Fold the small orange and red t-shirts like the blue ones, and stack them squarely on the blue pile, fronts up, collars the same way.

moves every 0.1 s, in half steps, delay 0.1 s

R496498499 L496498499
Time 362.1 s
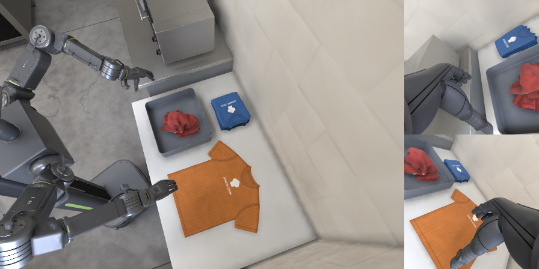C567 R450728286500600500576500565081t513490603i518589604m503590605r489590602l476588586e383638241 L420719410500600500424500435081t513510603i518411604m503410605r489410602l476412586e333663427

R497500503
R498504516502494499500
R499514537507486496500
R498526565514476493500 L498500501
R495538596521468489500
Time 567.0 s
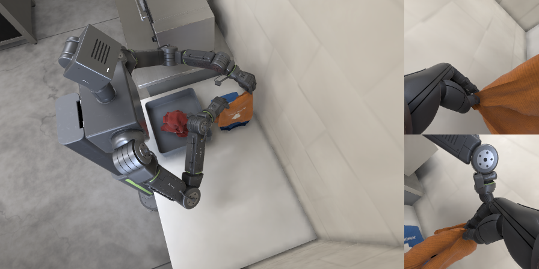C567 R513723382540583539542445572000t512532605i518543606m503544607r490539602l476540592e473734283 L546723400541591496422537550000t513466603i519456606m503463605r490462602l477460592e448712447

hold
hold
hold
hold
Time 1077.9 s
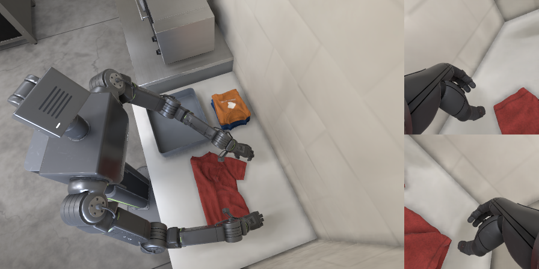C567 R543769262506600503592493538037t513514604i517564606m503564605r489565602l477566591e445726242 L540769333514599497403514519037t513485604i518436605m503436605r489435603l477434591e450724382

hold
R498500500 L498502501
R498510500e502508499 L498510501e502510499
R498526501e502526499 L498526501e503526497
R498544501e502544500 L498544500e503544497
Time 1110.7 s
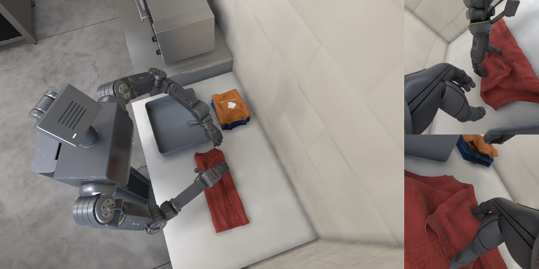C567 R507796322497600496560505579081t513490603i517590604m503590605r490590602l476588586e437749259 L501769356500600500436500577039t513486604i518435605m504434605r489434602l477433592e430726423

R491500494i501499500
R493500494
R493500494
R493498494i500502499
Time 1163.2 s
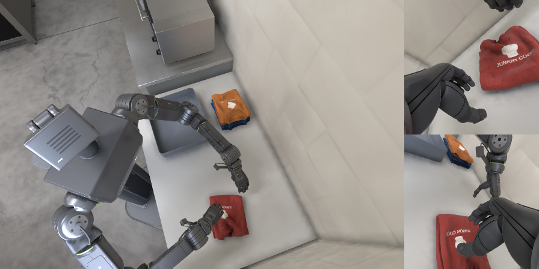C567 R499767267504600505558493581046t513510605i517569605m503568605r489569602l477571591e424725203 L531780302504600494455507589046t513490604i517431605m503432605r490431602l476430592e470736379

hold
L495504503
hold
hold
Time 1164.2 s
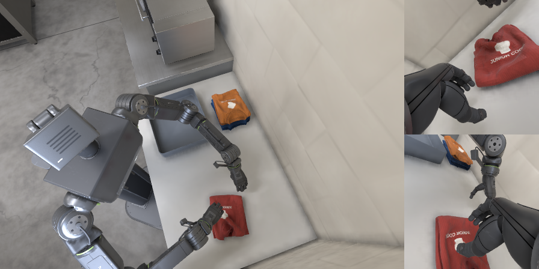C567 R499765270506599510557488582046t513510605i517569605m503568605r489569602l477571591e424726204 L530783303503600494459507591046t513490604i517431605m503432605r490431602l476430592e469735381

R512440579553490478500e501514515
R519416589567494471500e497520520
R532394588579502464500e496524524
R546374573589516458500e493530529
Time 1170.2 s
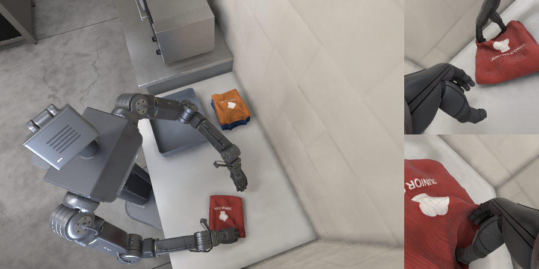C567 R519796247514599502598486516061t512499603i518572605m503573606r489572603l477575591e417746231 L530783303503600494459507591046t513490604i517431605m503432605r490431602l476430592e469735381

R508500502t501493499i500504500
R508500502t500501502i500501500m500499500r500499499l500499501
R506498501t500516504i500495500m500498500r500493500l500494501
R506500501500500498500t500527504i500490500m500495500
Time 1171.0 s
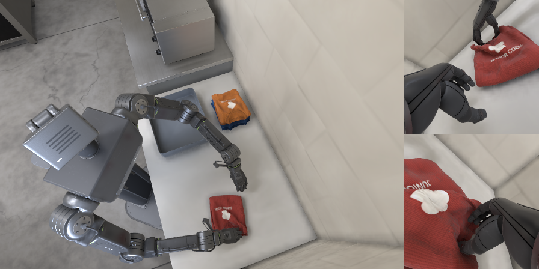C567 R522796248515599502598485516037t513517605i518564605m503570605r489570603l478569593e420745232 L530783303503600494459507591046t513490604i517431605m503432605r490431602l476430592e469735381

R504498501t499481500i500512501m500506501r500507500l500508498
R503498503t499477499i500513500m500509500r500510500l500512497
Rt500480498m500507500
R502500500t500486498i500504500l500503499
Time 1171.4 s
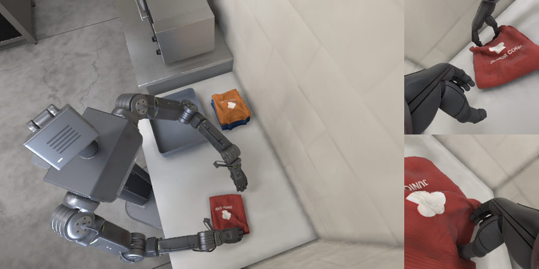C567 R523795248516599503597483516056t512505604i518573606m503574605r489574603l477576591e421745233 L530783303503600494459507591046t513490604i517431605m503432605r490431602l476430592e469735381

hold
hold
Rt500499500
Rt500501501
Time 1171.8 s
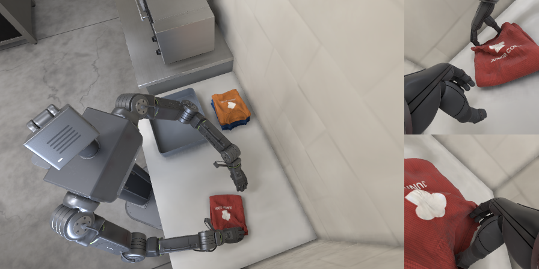C567 R524795248516599503597483516071t513493603i518577606m503577605r489577603l477579590e421745233 L530783303503600494459507591046t513490604i517431605m503432605r490431602l476430592e469735381

Rt500503501
Rt500504501
R500494498500500500500t500505500
R503486495500500502500t500505500
R506472491499500504500t500505500
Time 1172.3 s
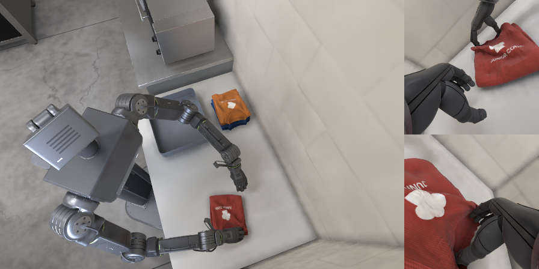C567 R524795248516599503597484516068t513496604i518577606m503577605r489577603l477579590e421745233 L530783303503600494459507591046t513490604i517431605m503432605r490431602l476430592e469735381

R508460492499500506500t500504500
R507452496498500508500t500502501
R503448503498500510500
R500448510499500512500
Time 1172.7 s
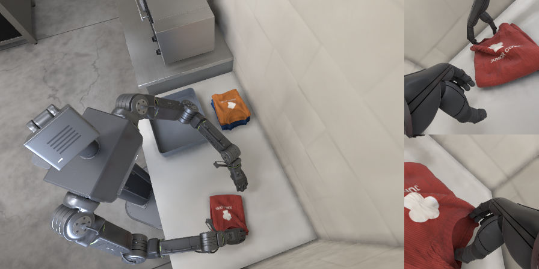C567 R525791247513599502598486516063t513502604i518577606m503577605r489577603l477579590e423744231 L530783303503600494459507591046t513490604i517431605m503432605r490431602l476430592e469735381

R494450517499500512500
R490452522499500512500
R487456528498500510500
R488464526498500508500
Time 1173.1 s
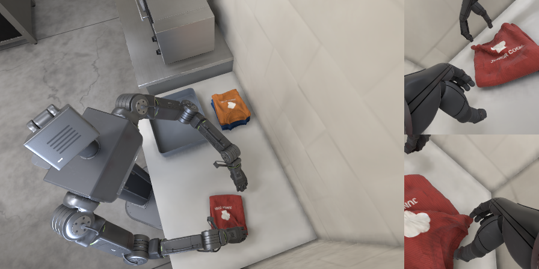C567 R525782249506600501598493516063t513502605i518577606m503577605r489577603l477579590e426742231 L530783303503600494459507591046t513490604i517431605m503432605r490431602l476430592e469735381

R488472522499500506500e509494496
R492484515e508492494
hold
hold
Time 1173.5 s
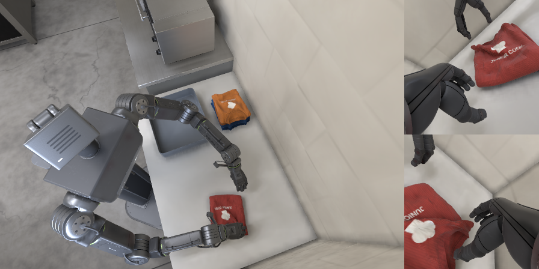C567 R523778252504600500599497516063t513502605i518577606m503577605r489577603l477579590e426742231 L530783303503600494459507591046t513490604i517431605m503432605r490431602l476430592e469735381

hold
hold
R491496510500494500500t500504500i500496500m500495500r500496500l500495501 L499500496500502500500
R487494521500486500500t500508500 L498500491
R479494536500474502500t500503500i500496500m500495500r500496500l500496501 L499500485502504500500
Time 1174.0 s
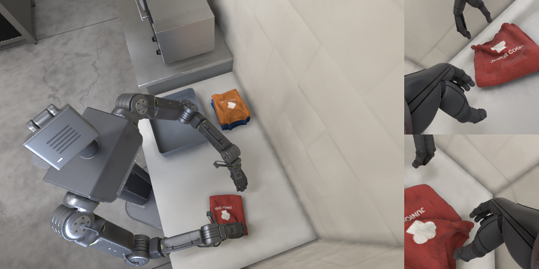C567 R523778253503600500599497516061t513502605i518576606m503576605r489576603l477577591e427742231 L530783303503600494459507591046t513490604i517431605m503432605r490431602l476430592e469735381

R474492547500466502500t500503500i500496500m500495500r500496500l500496500 L500500482504506501500
R471492553500460502500t500502500i500496500r500496500l500497500 L501500480504506501500
R468494556500458502500i500496500 L501502480504506501500
R466496555500456502500t500499500i500501500 L499502479504506501500
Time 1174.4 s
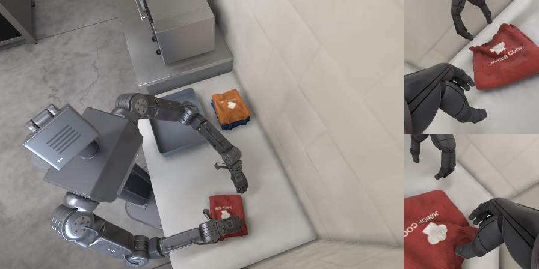C567 R519777260502600500594498534049t513508605i518570606m503569605r489570603l477571592e426741229 L530783300502600495462505592046t513490604i517431605m503432605r490431602l476430592e471735377

R465498557500456502500t500505500i500498500m500498500 L499502479504506501500
R465500559500454502500t500500499i500499500m500500499 L499502479502506500500
R462502561501456502500t500503500i500498500m500499500 L501500480502506500500
R460502564501456502500t500499500m500501500 L501500478502506500500
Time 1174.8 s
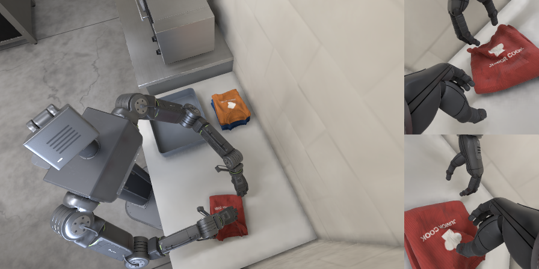C567 R515777268501600500585499553045t513511605i518569606m503568605r489570603l477571592e426741229 L531784298501600497464503593046t513490604i517431605m503432605r490431602l476430592e473735375

R459506566500456502500 L501500478
R457510568500456502500 L499500477504504501500
R459514566500456500500 L499500477504504501500
R463518559500456502500 L499500479504506501500
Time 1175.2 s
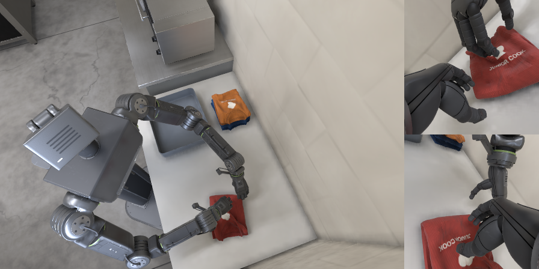C567 R509778278501600500570500571046t513510605i518568606m503568605r489570603l477571592e427741229 L531784294501600498467502594046t513490604i517431605m503432605r490431602l476430592e474735372

R468522548500456502500 L500502484
R477532534500462502500 L500510490502504500500
R485542521500468500500 L499516494502504500500
R491548510500480500500 L499522498
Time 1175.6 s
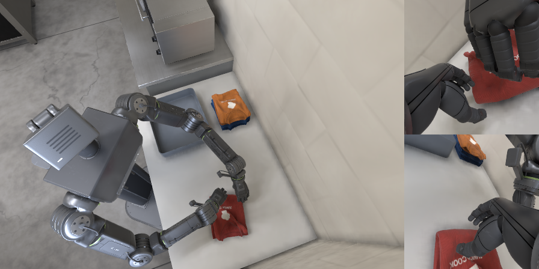C567 R504781287500600500551500586046t513510605i518568606m503569605r489570603l477571592e429741231 L531785292500600500469500595046t513490604i517431605m503432605r490431602l476430592e476734368

R495546505 L498524500
R496532501 L496518499
L496510499
R498506500
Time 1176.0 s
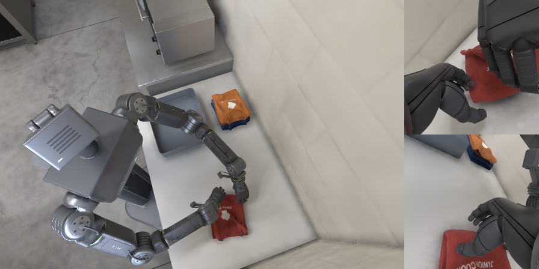C567 R503788288500600500544501590046t513510605i518568606m503569605r489570603l477571592e429741233 L531788291500600500470500596046t513490604i517431605m503432605r490431602l476430592e475735367

L498500500
R498500500
hold
L498500500
R498504500500498500500 L498504500
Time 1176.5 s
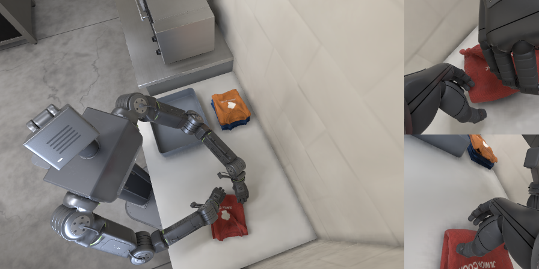C567 R503789288500600500544500590046t513510605i518568606m503569605r489570603l477571592e429741233 L531789291500600500471500596046t513490604i517431605m503432605r490431602l476430592e475735366

R496510499500496500500 L498508500
R496518501500492500500 L498516500
R496522501500490500500 L498522500
R498526501500488500500 L498526500
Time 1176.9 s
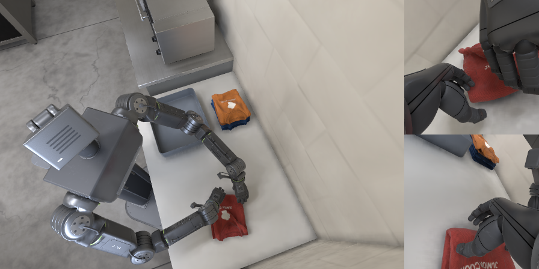C567 R503791288500600500542500591046t513510605i518568606m503569605r489570603l477571592e429741233 L531791291500600500470500596046t513490604i517431605m503432605r490431602l476430592e475735366

R498528501500488500500 L498528501
R498526501500488500500 L498524501
R498520501 L498520501
R498512501500494500500
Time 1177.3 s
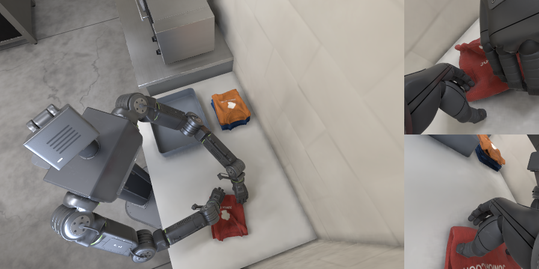C567 R503795288499600500536500593046t513510605i518568606m503569605r489570603l477571592e431741235 L531795291500600500471500596046t513490604i517431605m503432605r490431602l476430592e475736364

L498506500
Rt500501500
Li501500500
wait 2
Rt500503500i500497500m500497500r500497500l500497500 Lt500497500i500503500m500503500r500503500l500501500
Rt500505500i500495500m500495500r500495500l500494500 Lt500495500i500505500m500505500r500505500l500504500
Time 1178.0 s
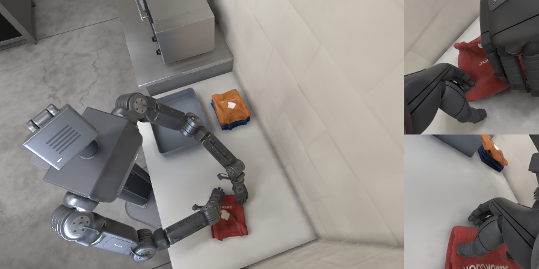C567 R503796288499600499534501594046t512510605i518568606m503568605r489569603l477571592e431741235 L531796291500600500470500596046t513490604i518431605m503432605r490431602l476430592e474736364

Ri500495500m500495500r500495500 Lt500495500i500505500m500505500r500505500
Rt500505500i500494500m500495500r500495500l500494500 Lt500496500i500505500m500505500r500505500l500503500
Rt500505500i500494500m500495500r500494499l500495500 Lt500496500i500505500m500505500r500505500l500504500
Ri500494500m500495500r500494499l500495500 Lt500496500i500505500m500505500r500505500
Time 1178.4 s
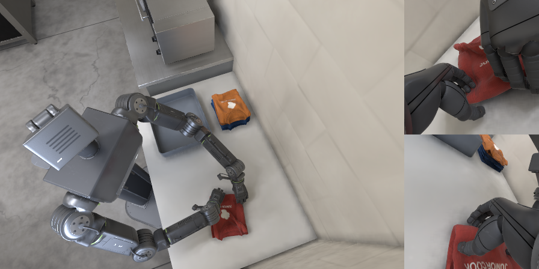C567 R503796288499600499534501594036t512513605i518561606m503562605r489563603l477563592e431741235 L531796291500600500470500596035t513485604i518437605m503437605r490437602l476434592e474736364

Rt500505500i500494500m500495500r500494500l500495500 Lt500496500i500505500m500505500r500505500l500504500
Rt500506500i500494500m500495500r500495500l500495500 Lt500496500i500505500m500505500r500505500l500504500
Ri500494500m500495500r500495500l500495500 Lt500496500i500505500m500505500r500505500l500504500
Rt501507500i500493500m500495500r500495500l500495500 Lt500496500i500505500m500505500r500505500l500504500
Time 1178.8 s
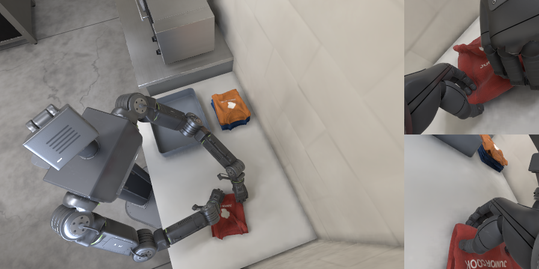C567 R503796288499600499534501594025t512518605i518554606m503556605r489556602l477557592e431741235 L531796291500600500470500596025t513480604i517442605m504443605r490444602l476439592e474736364

Rt501507500i500493500m500495500r500495500l500495500 Lt500496500i500505500m500505500r500505500l500505500
Rt500508500i500493500m500495500r500495500l500495500 Lt500496500i500505500m500505500r500505500l500506500
Rt500508499i500493499m500495500r500495500l500495500 Lt500496500i500506500m500505500r500505500l501506500
Rt500509499i500492498m500495500r500495500l500495500 Lt499495500i500506500m500505500r500505500l501506500
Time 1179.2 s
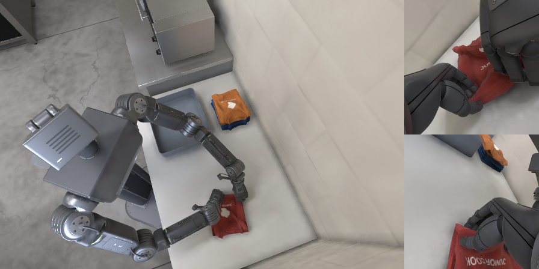C567 R503796288499600499534501594013t512523605i518547606m503550606r489550602l477551592e431741235 L531796291500600500470500596015t513476605i517447606m504449605r490450602l476445592e474736364

Rt501509499i500493498m500494500r500494500l500495500 Lt499495500i500506500m500505500r500505500l500506500
Rt501504499m500494499r500494500l500495500 Lt499494500i500507500m500505500r500505500l500506500
Rt501503499i499494498m500494499r500494499l500495500 L498502501t500493499i500508499m500505499r500505500l500506499
Rm500493499r501493499l500495500 Lt500492499i500509498m500506499r500505500l500506499
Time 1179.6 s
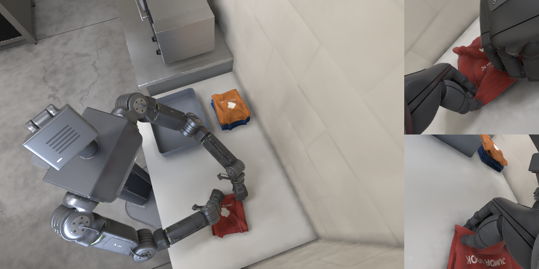C567 R503796288499600500534501594007t512524606i519543606m503544606r489545603l476545592e431741235 L531796291500600500470500596007t513472605i518453607m504454606r490456602l477453592e475736364

Rl501496500 Lt500492499i500508497m500506499r500505500l500506500
Rt501514496m500498498 Lt500497499m500506500
Rt502523493i499491497m501496497 Lt500495498i500502499m500502499
Rt503529489i498487494m501495496 Lt500485495i499505498m500503498
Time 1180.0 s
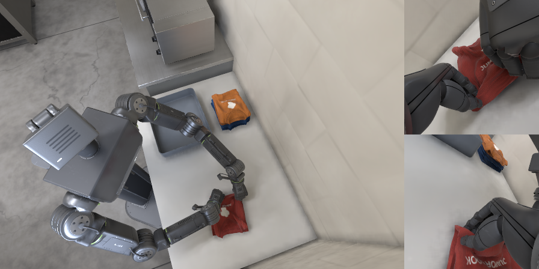C567 R503796288499600500534501594005t512524605i518542605m503542606r489541603l477541592e431741235 L531796291500600500470500596002t513473606i518458605m503458606r490461602l476459592e474736364

Ri498487494r500497499 Lt501476492i499509497m500504497
Lt502471488i498513494m501506496
Rt503528489m500492496 Li498513494
Ri497487494 Li497513494m501508496
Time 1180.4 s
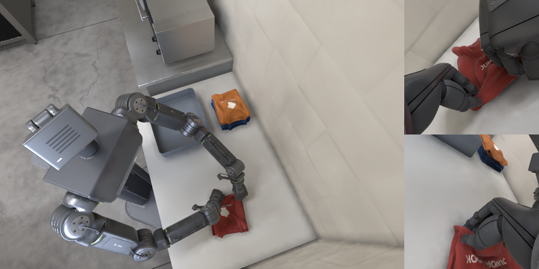C567 R503796288499600500534501594004t512526605i519542605m504543605r489541603l477540592e431741235 L531796291500600500471500596000t514470605i520458605m504456605r490462602l477460592e474736364

hold
Ri498486494
Li498514494
R498500500
